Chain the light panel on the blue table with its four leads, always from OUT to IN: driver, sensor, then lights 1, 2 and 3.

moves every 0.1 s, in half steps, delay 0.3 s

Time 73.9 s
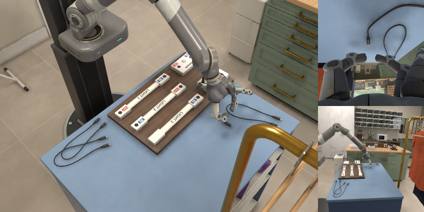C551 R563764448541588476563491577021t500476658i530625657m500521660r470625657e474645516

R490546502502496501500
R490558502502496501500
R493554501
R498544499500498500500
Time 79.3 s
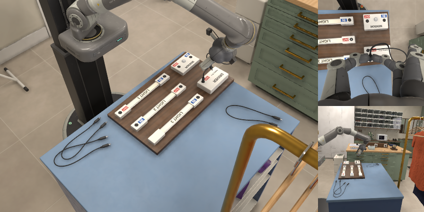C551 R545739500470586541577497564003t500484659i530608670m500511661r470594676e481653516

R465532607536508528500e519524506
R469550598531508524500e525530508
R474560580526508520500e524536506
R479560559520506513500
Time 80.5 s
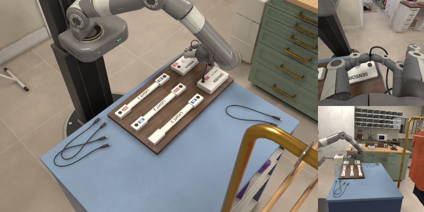C551 R530757543451542577584500554003t500484659i530606672m500511661r470593677e491667518

R500504500
R501514498i500508495r500504499
R502522496502500501500
R502526496
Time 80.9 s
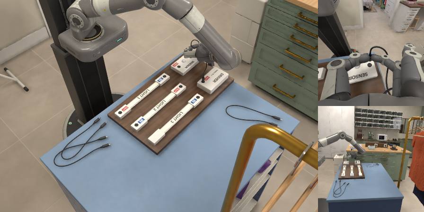C551 R530756543451542576584500554003t500484659i530600675m500511662r470590678e491667518

R501522498
R500516500
R498510499
R498508499
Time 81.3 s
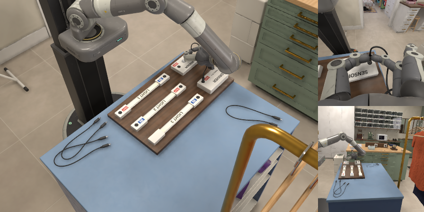C551 R531761543451541577584500554003t500484659i530603673m500510662r470594677e492671517

R500506500
R500506500t500513492m500479487r500500499
Rt500515490m500476484
R500506500t500517488m500473481
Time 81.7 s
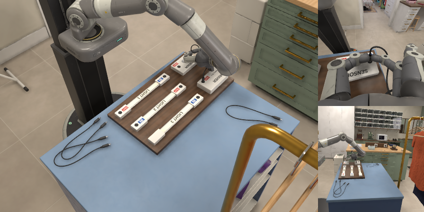C551 R531763543451541577584500554003t500484659i530603673m500511662r470594677e493672516

R500508500t500519487m500471478
R497508501t500521485m500468475
R499508502t500523483m500466472
R499512502
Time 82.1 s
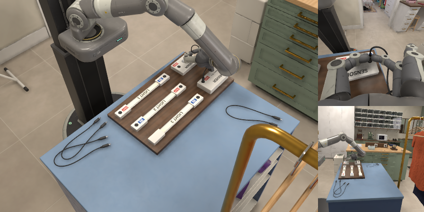C551 R531764543451541577584500553003t500484659i530603673m500510662r470594676e493673516

R500514500
R500514500
R499516502
R499512502
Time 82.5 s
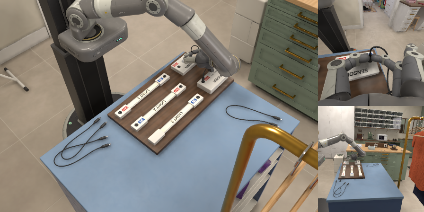C551 R531764543451541577585500553003t500484659i530603673m500511662r470594676e493673516

R499510502
R500512500
R500512500
hold
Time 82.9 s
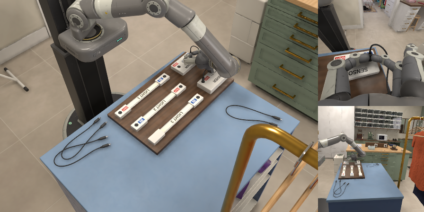C551 R531766543451541577585500553003t500484660i530603673m500510661r470594676e494675516

hold
hold
R499500502500500500500t500522484i500506496m500468475r500503499
R500498500t500511491i500510493m500483487r500512494
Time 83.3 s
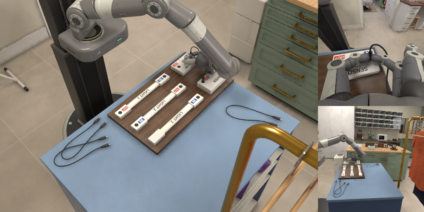C551 R531767542451541577584500554003t500484660i530603673m500510661r470594676e494675516

R500496500t500497497i500517487m500504496r500522488
R500494500t500490500i500514489m500513499r500521487
R500492500t500490499m500515500r500516489
R500492500i500507495m500513502r500511491
R500494500t500497499m500509500
R497496501i500506495
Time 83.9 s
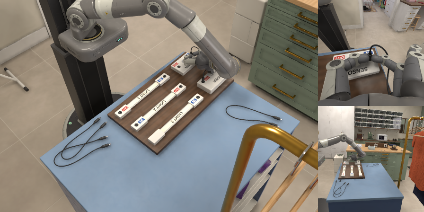C551 R531767543451541577585500553008t500481658i530612667m500513658r470613666e494675516

R496498505i500505496m500504500
R494498508i500505496m500502501e502492512
R492498509i500505496m500500501
R492500509i500505495
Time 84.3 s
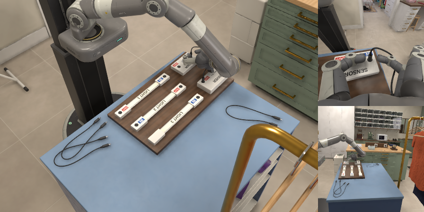C551 R531766543451541577584500553028t500474657i530617664m500526659r470624658e493674516

Ri500504496m500499501
R499500502i500504496m500498500
Rt500503500i500504496m500497500
Rt500504501m500495500
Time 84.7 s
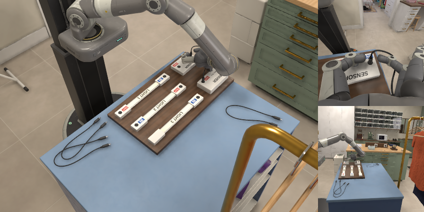C551 R529765545451541577585500553029t500474657i530621660m500527660r470624657e493672518

Rt500504500m500495500
Rt500503500m500495500
Rt500503500m500495500
Rt500503500m500495500
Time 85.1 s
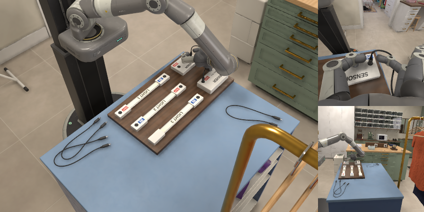C551 R529765545451541577585500553024t500476658i530620661m500523660r470624657e493672518

Rt500503500m500495500
Rt500504500m500495500
Rt500504500m500495500
Rt500504500m500499500
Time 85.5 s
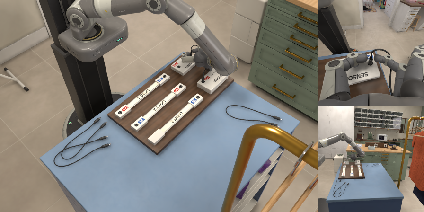C551 R529765545451541577584500553016t500479658i530620661m500518660r470624657e493672518

Rt500500499m500499499
Rt500507495i500503497m500487492r500497503
Rt500515490i500499500m500475484r500493506
Rt500520486i500496503m500468476r500493506
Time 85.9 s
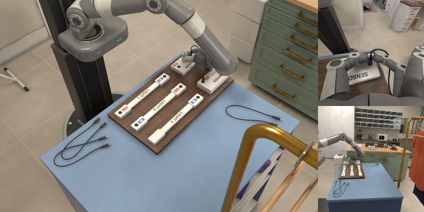C551 R529765545451541577584500554007t500482659i530620661m500513661r470624657e493672518

Ri500495504m500470478r500492506
Rt500519488i500496503r500492506
Ri500497502r500492506
Rm500471479r500492505
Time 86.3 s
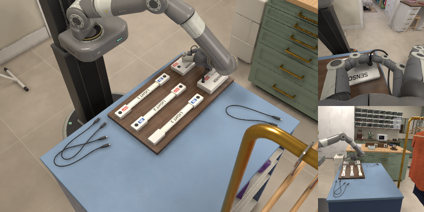C551 R529765545451541577584500553001t500485657i530615665m500509658r470619662e493672518

Rt500519488i500499501r500492505
R499504497r500492505
Rr500492505
hold
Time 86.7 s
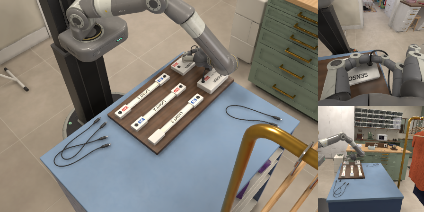C551 R529765545451541577585500553000t500486656i530607671m500509658r470610669e493672518

hold
hold
hold
hold
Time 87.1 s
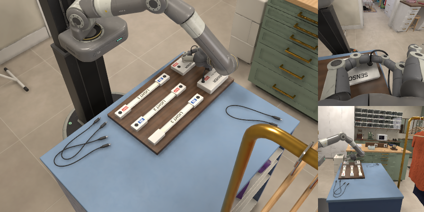C551 R529765545451541577585500553000t500486656i530608670m500509658r470601674e493671518

R500506500
R498508499
R498510499
R498514499
R499516497
R499518497
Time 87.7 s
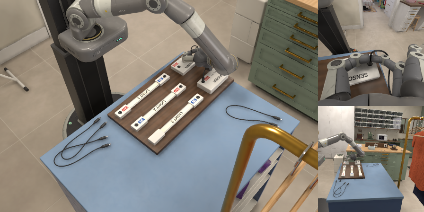C551 R529765545451541577585500553000t500486656i530608670m500509658r470599675e493671518

hold
hold
R498510499t500517490i500501499m500473482r500503498
R500502500500500500500t500507496i500508494m500487492r500512493
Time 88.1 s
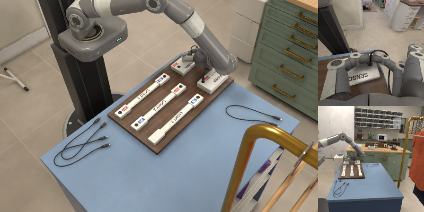C551 R529765545452542577585500553000t500486656i530608670m500509658r470599675e493672518

R500500500t500495501i500509494m500505500r500519487
Rt500491502i500511492m500512502
R499500502502500501500t500491502i500509493m500513502r500512491
Rt500492501m500512502r500510492
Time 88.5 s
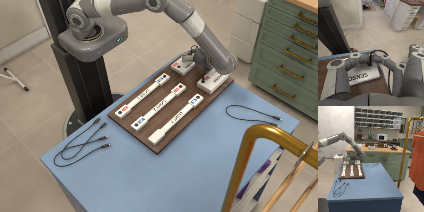C551 R529765545452543577585500553000t500485657i530610669m500509659r470603673e493671519

Rt500497500i500505495m500508501
R501498498i500504496
R502496494t500501500i500505496m500503500r500501499
R505492489i500503497m500501500
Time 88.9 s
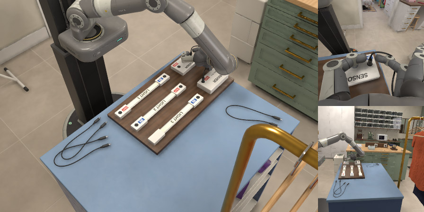C551 R529765545452542577585500553023t500476658i530621660m500522660r470623659e493671518

R511482481i500504496
R517468475i500501499m500499500
R517448475i500501499
R515428476m500498500
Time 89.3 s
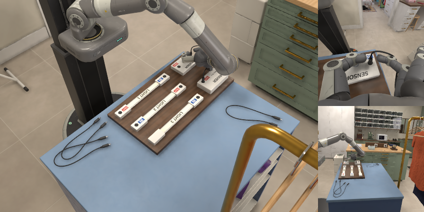C551 R529764544452542577585500553025t500476658i530623658m500525660r470624657e493671518

R517414477496500498500m500497500e481464498
R521406476492498494500e481460505
R531410468484496491500e481466503
R541422455480494487500e488482502
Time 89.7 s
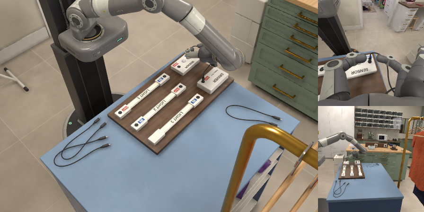C551 R534750538452543577585500553023t500477658i530624657m500523660r470625657e490668514

R551446442471492481500
R562472433465492476500
R566492428460490472500
R566510422456490470500
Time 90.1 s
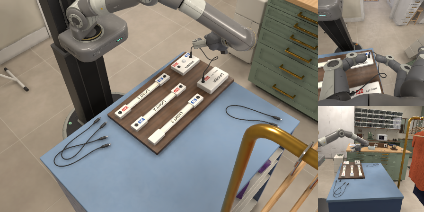C551 R542732529455557568583500555021t500477658i530624657m500521660r470625657e486660515

R568518418457490468500
R570520419456490466500
R572522418457490464500
R576522420459490463500
